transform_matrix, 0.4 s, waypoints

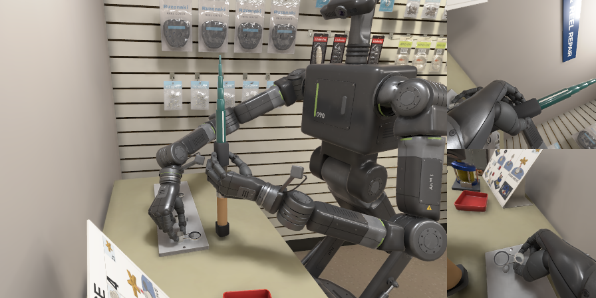R 580 11 831, -24 27 -93, 75 66 0, 9, tips 15 30 124, 15 64 125, 6 45 63, -10 41 57, -22 41 51. L 467 32 1043, 3 -93 37, -100 -3 0, 28, tips 15 -23 125, 21 -65 126, 4 -65 125, -13 -65 121, -28 -61 109. Base. Camera 750 646 1285, -40 -86 -31, -91 42 2
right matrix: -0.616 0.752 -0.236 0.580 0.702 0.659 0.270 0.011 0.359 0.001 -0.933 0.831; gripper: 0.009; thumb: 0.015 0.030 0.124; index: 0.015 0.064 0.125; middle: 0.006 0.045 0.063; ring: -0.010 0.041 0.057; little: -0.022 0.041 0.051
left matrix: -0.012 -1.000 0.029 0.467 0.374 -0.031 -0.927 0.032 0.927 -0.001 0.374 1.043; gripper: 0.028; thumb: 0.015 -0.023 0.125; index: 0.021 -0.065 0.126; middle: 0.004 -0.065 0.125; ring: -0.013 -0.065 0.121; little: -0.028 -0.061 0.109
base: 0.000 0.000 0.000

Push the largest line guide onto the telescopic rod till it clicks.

right matrix: -0.580 0.784 -0.224 0.593 0.731 0.621 0.281 0.015 0.360 0.000 -0.933 0.884; gripper: 0.000; thumb: 0.016 0.040 0.121; index: 0.017 0.054 0.122; ring: -0.010 0.043 0.056; little: -0.021 0.041 0.051
left matrix: -0.022 -0.999 0.025 0.467 0.402 -0.032 -0.915 0.031 0.915 -0.010 0.403 1.032; gripper: 0.013; thumb: 0.015 -0.045 0.119; index: 0.020 -0.051 0.122; middle: 0.005 -0.059 0.123; ring: -0.012 -0.062 0.121; little: -0.027 -0.059 0.109
